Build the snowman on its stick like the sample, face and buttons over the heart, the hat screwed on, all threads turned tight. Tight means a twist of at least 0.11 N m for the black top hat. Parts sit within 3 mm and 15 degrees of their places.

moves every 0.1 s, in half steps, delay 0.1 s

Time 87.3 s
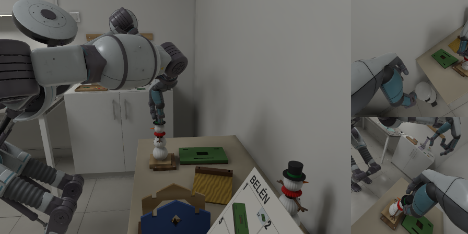C519 R482581482502600501454500589036t522530653i534586654m509586654e418519388 L468549557501600500400501499041t522484647i522399648m509446593e418512669

R500498503497382503500
R500498503497380503500e582468587
R500498503496382501500
R500498503496382501500
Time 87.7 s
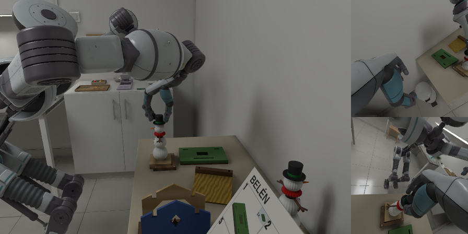C519 R483581482501600502404500527036t522530653i534586654m509586654e434514403 L468549557501600500400501499041t522484647i522399648m509446593e418512669

R499498504496382501500
R500500503496388501500
R500498503497400500500e518480536
R499498501497430500500
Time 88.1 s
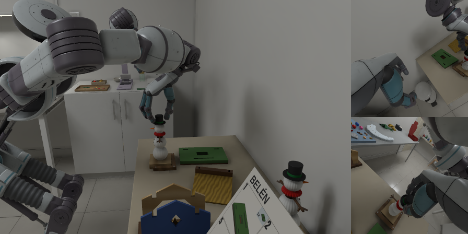C519 R483581483500600501409501458036t522530653i534586654m509586654e440512411 L468549557501600500400501499041t522484647i522399648m509446593e418512669

R497498500497466500500
hold
hold
hold
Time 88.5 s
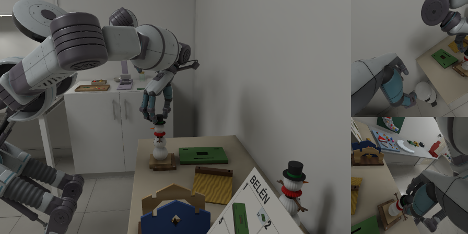C519 R482580483499600500427500432036t522530653i534586654m509586654e441510414 L468549557501600500400501499041t522484647i522399648m509446593e418512669

hold
hold
Rt500503500i500496500m500497500
R503500500t500507500i500493500m500493500
Rt499509500i500495500m500494500e499490504
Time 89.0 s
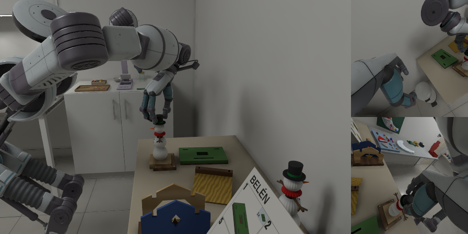C519 R482580483500600500427500432033t522531653i534584655m509584654e441510414 L468549557501600500400501499041t522484647i522399648m508446593e418512669

R503500500499506499500t499503500i500495500m500496500
R500498500499534499500t500498500i499500500
R499500499500566500500t501504499i499496499m499497499
R500500497503590500500t502513497i499494498m499495498
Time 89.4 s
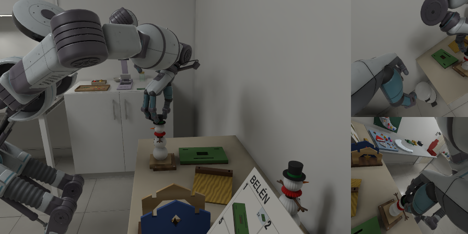C519 R483580483500600499417500444025t521534653i534580655m509580654e440508414 L468549557501600500400501499041t522484647i522399648m508446593e418512669

R501502496503604500500t502519495i499492498m499493497
R501500499501610499500t502517495i499492498
R500500497501612501500t502517495i499490497m500492497
R499500499503612500500m500492498
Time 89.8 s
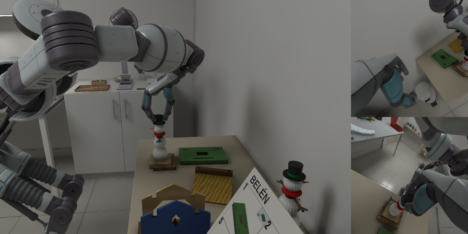C519 R483580482501600499401501512021t521538653i534580654m508578653e434510405 L468549557501600500400501499041t522484647i522399648m509446593e418512669

R499500499503612500500
R499500499501612499500i498491498
R499502499504612499500
R499502499503612497500
